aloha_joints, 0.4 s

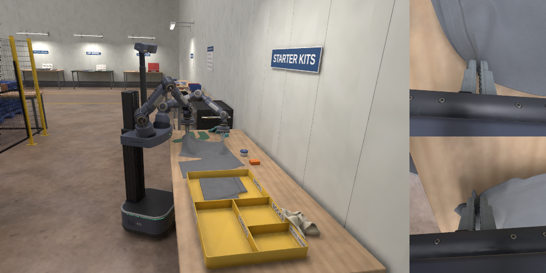R joints -28 46 19 108 -38 49 -40, 346 52 963, 0 0 -100, 91 41 0, 6. L joints 11 65 18 59 -11 53 -78, 645 123 905, 8 -45 -89, -98 -19 0, 4. Torso joints 581. Base. Camera 1079 -1921 1594, -27 92 -30, 96 29 2
[0.194, 1.128, 0.306, 1.035, -0.198, 0.929, -1.353, 0.04, -0.487, 0.810, 0.324, 1.878, -0.669, 0.861, -0.705, 0.06, 0.581, 0.000, 0.000, 0.000]

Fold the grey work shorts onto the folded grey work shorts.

[0.139, 1.101, 0.284, 1.022, -0.203, 0.947, -1.275, 0.02, -0.420, 0.698, 0.367, 1.866, -0.613, 0.965, -0.815, 0.06, 0.581, 0.000, 0.000, -0.001]
